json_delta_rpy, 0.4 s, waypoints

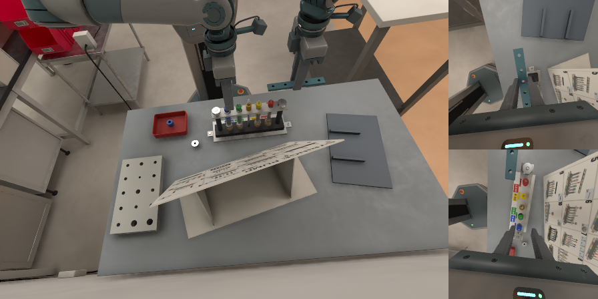R 595 -65 196, 1 0 -100, 97 -25 1, 44. L 598 151 175, -1 0 -100, 97 -25 -1, 23. Camera 992 -161 659, -47 6 -88, 32 94 -10

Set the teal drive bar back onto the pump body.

{"right": {"position": {"x": -6.4, "y": -112.2, "z": -71.4}, "rotation": {"roll": -0.1, "pitch": 0.1, "yaw": 0.0}}, "left": {"position": {"x": 0.9, "y": -130.0, "z": 38.6}, "rotation": {"roll": 0.0, "pitch": -0.1, "yaw": 0.0}, "grip": 0.10}}
